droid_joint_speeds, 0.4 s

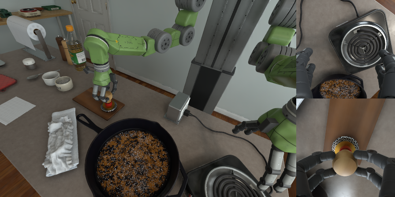R joints 19 2 74 29 131 133 -83, 538 -353 81, 0 0 -100, -97 -26 0, 30, tips 18 -25 130, 18 21 130, -18 24 130, -18 -25 130. L joints 2 11 81 25 110 159 -45, 568 215 190, 0 0 -100, 89 46 0, 126, tips 18 74 147, 18 -74 147, -18 -74 147, -18 74 147. Torso joints 785. Base. Camera 871 50 523, -66 -36 -67, -52 85 6

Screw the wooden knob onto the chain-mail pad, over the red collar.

[0.00, 0.05, -0.27, 0.35, -0.17, 0.23, 2.06, 0.88, 0.000, 0.000, 0.000, 0.000, 0.000, 0.000, 0.000, 0.000, 0.000, 0.000, 0.000, 0.000, 0.00, 0.00, 0.00, 0.00, 0.00, 0.00, 0.00, 0.00, 0.000, 0.000, 0.000, 0.000, 0.000, 0.000, 0.000, 0.000, 0.000, 0.000, 0.000, 0.000, 0.000, 0.000, 0.000, 0.000]
